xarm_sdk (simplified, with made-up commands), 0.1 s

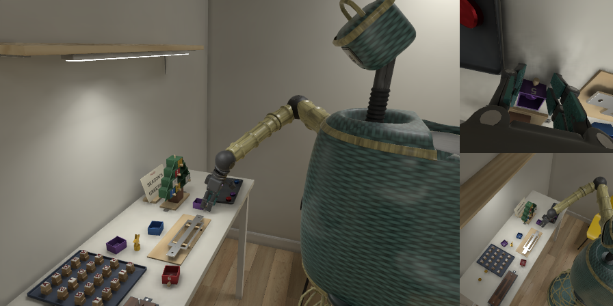R 643 -266 28, 31 3 -95, -9 100 0, 47. Base. Camera 106 846 722, 35 -87 -34, -92 -38 3
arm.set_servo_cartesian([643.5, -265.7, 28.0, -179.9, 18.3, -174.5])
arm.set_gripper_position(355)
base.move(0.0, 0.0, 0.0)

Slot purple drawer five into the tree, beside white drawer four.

arm.set_servo_cartesian([643.6, -266.2, 38.6, -179.8, 18.3, -174.6])
arm.set_gripper_position(327)
